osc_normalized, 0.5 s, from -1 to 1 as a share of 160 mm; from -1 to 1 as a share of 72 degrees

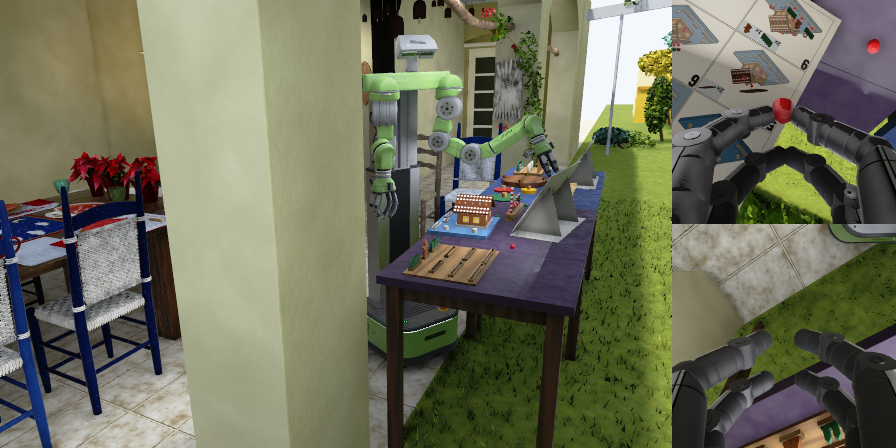R 404 -445 927, 0 0 -100, 0 100 0, 16, tips 18 -16 146, 18 16 147, -18 16 147, -18 -16 146. L 519 436 1001, 50 6 -87, -64 70 -32, 10, tips 18 11 146, 18 -14 146, -18 -4 146, -18 6 146. Base. Camera 1990 -1605 1447, -83 49 -27, 52 86 -4

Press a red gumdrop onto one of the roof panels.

[0.001, -0.002, -0.002, 0.000, 0.000, 0.000, 0.74, 0.000, 0.000, 0.000, 0.000, 0.000, 0.000, 0.000, 0.000, 0.000, 0.000, 0.000, 0.000, 0.002, -0.753, 0.156, -0.029, 0.119, 0.046, 1.00, 0.000, 0.000, 0.000, 0.000, 0.000, 0.000, 0.000, 0.000, 0.000, 0.000, 0.000, 0.000, 0.000, 0.000, 0.000]
